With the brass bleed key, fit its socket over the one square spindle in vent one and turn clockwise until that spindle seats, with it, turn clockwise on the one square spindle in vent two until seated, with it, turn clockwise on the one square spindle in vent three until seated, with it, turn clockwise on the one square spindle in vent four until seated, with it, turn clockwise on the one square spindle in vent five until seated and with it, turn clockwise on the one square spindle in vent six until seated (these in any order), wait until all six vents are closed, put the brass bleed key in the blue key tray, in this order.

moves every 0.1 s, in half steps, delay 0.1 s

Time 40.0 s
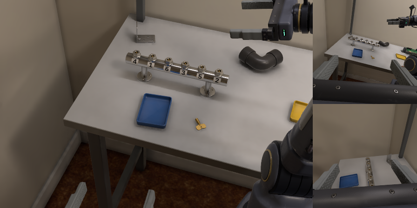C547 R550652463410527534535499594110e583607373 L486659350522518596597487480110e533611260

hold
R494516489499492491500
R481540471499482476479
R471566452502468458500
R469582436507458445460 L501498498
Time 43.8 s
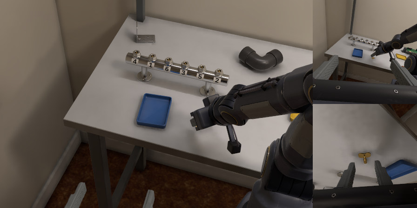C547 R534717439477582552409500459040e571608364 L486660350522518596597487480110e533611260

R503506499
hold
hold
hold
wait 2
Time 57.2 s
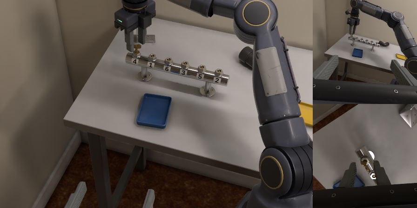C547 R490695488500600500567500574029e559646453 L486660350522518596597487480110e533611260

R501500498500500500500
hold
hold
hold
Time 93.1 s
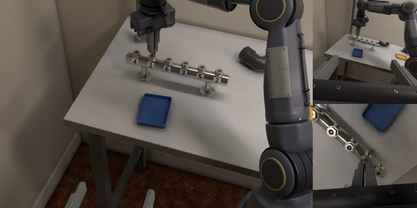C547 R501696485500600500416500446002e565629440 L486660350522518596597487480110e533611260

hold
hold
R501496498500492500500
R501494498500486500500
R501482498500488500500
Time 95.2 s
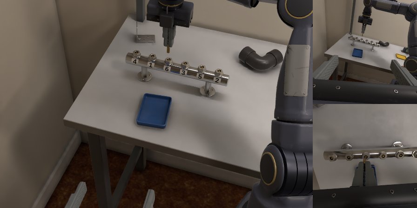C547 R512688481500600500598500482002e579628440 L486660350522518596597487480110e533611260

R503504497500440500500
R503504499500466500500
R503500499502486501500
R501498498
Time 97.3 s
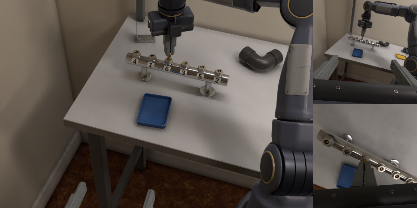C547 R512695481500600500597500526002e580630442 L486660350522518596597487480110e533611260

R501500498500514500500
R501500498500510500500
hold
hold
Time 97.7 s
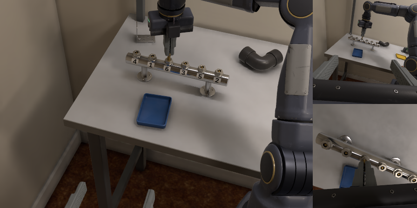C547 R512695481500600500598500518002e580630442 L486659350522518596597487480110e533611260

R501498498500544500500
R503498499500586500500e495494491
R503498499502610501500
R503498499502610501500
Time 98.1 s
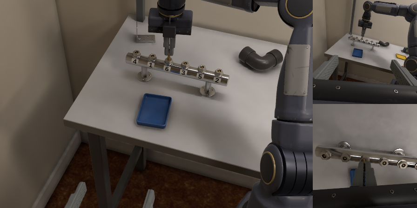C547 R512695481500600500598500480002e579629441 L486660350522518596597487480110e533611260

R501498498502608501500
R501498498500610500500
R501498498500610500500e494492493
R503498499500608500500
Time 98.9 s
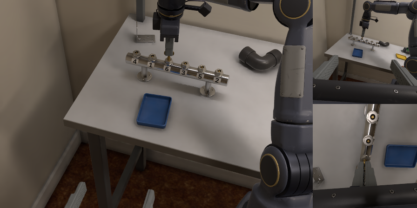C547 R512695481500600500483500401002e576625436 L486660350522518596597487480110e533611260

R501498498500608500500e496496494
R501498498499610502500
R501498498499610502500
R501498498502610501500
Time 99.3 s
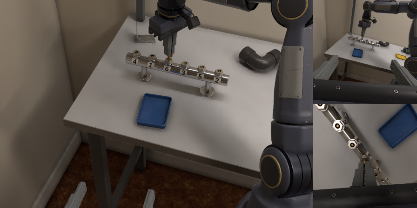C547 R512695481500600500420500441002e574623435 L486660350522518596597487480110e533611260

R501498498500612500500
R501498498500610500500
R503498499499608502500e498498495
R501498496502610501500
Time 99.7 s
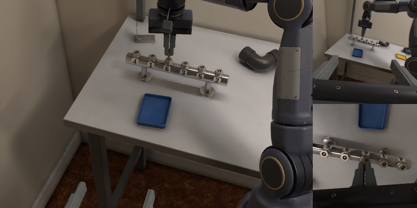C547 R512695481501600500401501514002e572622433 L486660350522518596597487480110e533611260

R501498496502610501500
R501498498500610500500
R501498498499608502500
R501498498499610502500
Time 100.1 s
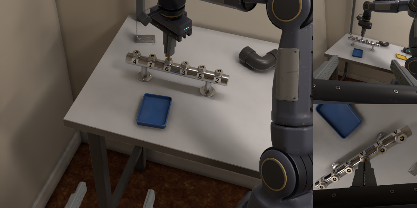C547 R513695481500600500439500579002e571621431 L486659350522518596597487480110e533611260

R501498498502608501500
R501498498500608500500e497498497
R501498498500608500500
R501498498499602502500
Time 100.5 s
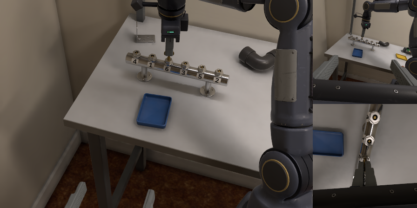C547 R513695481500600500511500599002e570620430 L486659350522518596597487480110e533611260

R501498498502568501500
hold
R501498498500504500500
hold
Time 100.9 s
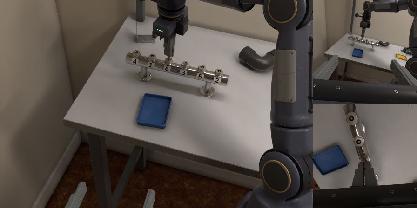C547 R513695481500600501549499587002e569620429 L486660350522518596597487480110e533611260

R501498498500500500532
hold
hold
hold
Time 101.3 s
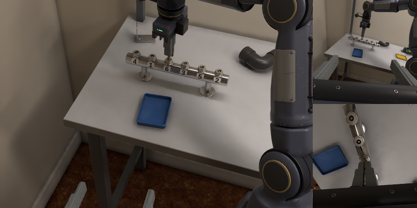C547 R512695481501600500549499587002e569620429 L486660350522518596597487480110e533611260

hold
R503498499
R503498499500492500500
R503498499500452500500
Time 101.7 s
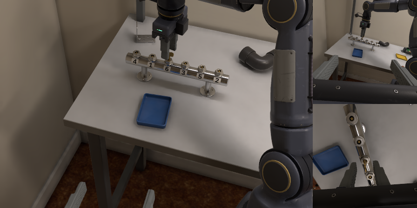C547 R512695481500600500548499588034e569620429 L486660350522518596597487480110e533611260

R503498499500408500500
R503498499500384500500
R501498498500376500500e511506511
R501498498500378500500
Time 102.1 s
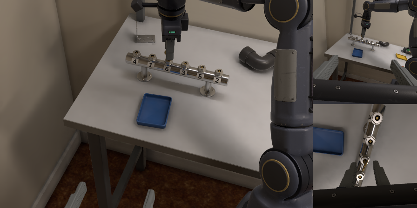C547 R513695481500600501486500599034e570620430 L486659350522518596597487480110e533611260

R501500498500376500500
R501500496500376500500
R501498498498378499500
R503498499498378499500
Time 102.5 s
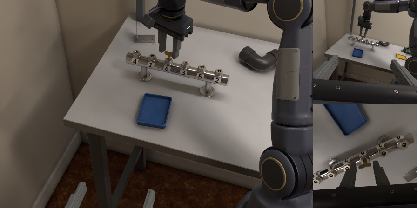C547 R513695481500600501415500553034e572621431 L486660350522518596597487480110e533611260

R503498499500374500500e510510513
R503500499500376500500
R503500499500376500500
R501498498500376500500
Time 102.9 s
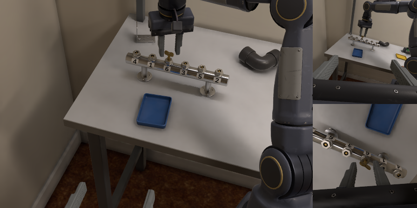C547 R513695481500600500405500469034e574623433 L486660350522518596597487480110e533611260

R501498498500374500500
R501498498500376500500e510510513
R501498498500376500500
R503498499500378500500
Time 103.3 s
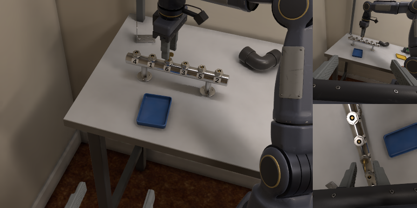C547 R512695481500600500464500407034e575624435 L486660350522518596597487480110e533611260

R501498498500378500500
R501500498500378500500e512510513
R501500498500374500500
R503498499500378500500
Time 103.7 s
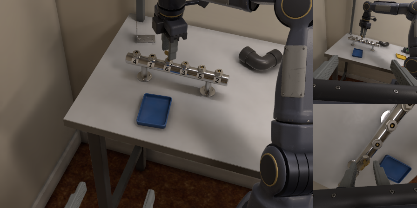C547 R512695481500600500547500412034e577626438 L486659350522518596597487480110e533611260

R501498498500376500500
R501498498502376501500e514516514
R501498498502376501500
R503498497500374500500
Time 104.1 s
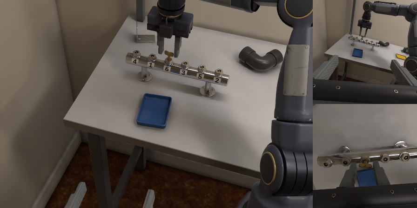C547 R512695481500600500598500479034e579628440 L486660350522518596597487480110e533611260

R503498497498376499500
R503500499500388500500
R501500498500404500466e511518517
R501498498500438500500
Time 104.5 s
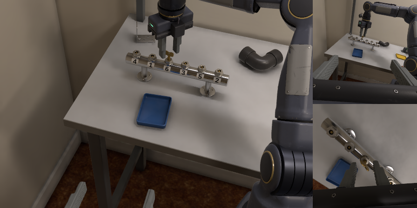C547 R513695481500600500582500558034e581631443 L486659350522518596597487480110e533611260

R501498498500474500500
hold
hold
hold
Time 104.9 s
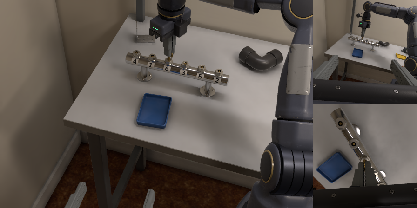C547 R513695481500600500569500573002e582633445 L486660350522518596597487480110e533611260

hold
hold
R501498498500544500500
R501498498500588500500
R501498498500612500500
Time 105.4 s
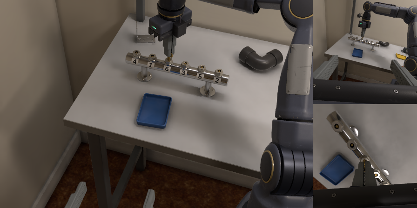C547 R513695481500600500582500557002e582632444 L486659350522518596597487480110e533611260

R501498498502612501500
R501498498502612501500
R503498499500612500500e494490489
R503498499500612500500
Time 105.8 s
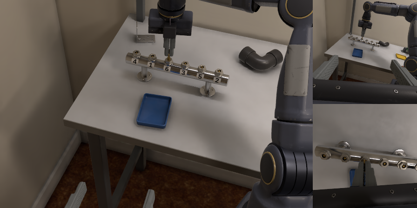C547 R512695481500600500598500481002e579629441 L486660350522518596597487480110e533611260

R503498499500612500500
R501498498502612501500
R501498498500612500500
R501498498500612500500e492494493
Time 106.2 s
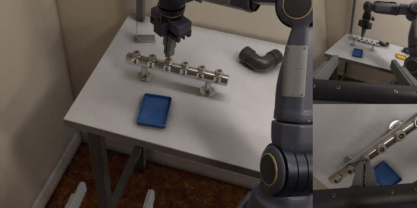C547 R512695481500600500556500417002e577626438 L486660350522518596597487480110e533611260

R501498498500614500500
R503498499500614500500
R503498499500614500500
R501498498500612500500
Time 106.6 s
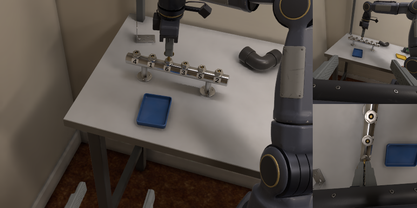C547 R512695481500600500480500402002e576625436 L486660350522518596597487480110e533611260

R501498498500612500500
R501498498500612500500e496494494
R501498498500614500500
R503496499500612500500
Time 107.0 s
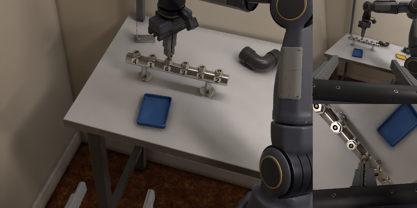C547 R512696481500600500416500446002e574623434 L486659350522518596597487480110e533611260

R503496499502612501500
R501496498502612501500
R501496498500610500500
R501496498500612500500e497498497
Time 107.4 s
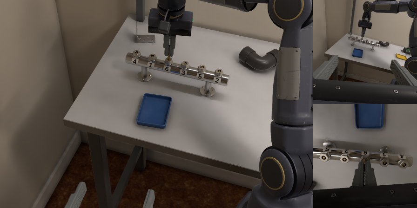C547 R512696481500600500403500523002e572622432 L486660350522518596597487480110e533611260

R501496498502612501500
R501496498502612501500
R501496498500612500500
R501496498500612500500
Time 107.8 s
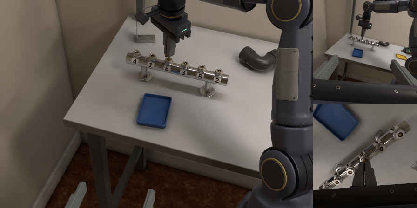C547 R512696481500600500447500585002e571621431 L486659350522518596597487480110e533611260

R501496498502614501500
R501496498502614501500
R501496498502606501500
R501496498500568500500
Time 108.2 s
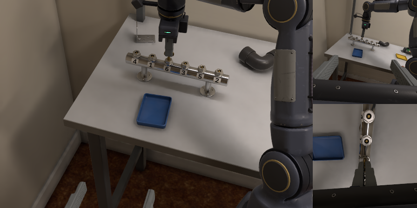C547 R513696481500600500524500597002e569620429 L486659350522518596597487480110e533611260

hold
R501496498500504500500
hold
R503496499501500503532
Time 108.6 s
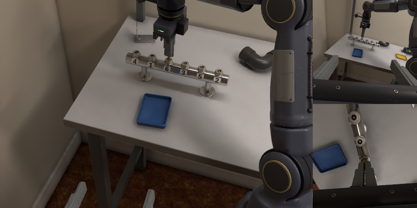C547 R512696481501600500543500590002e568620429 L486659350522518596597487480110e533611260

Re507502503
hold
hold
hold
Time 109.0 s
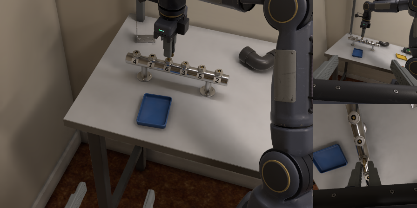C547 R513695481500600500543500590020e569620429 L486660350522518596597487480110e533611260

hold
R501500498500494500500
R501500498500458500500
R501500498500418500500
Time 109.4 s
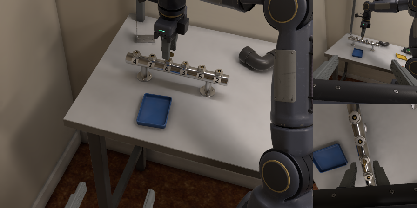C547 R512695481500600500540500592034e569620429 L486660350522518596597487480110e533611260

R503498497500396500500
R503498497500390500500
R501498498500392500500
R501498498500392500500
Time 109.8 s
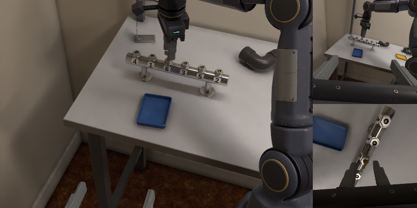C547 R513695481500600500469500595034e570620430 L486660350522518596597487480110e533611260

R503498499500390500500e510508513
R503498499500390500500
R503500499500390500500
R501500498500392500500
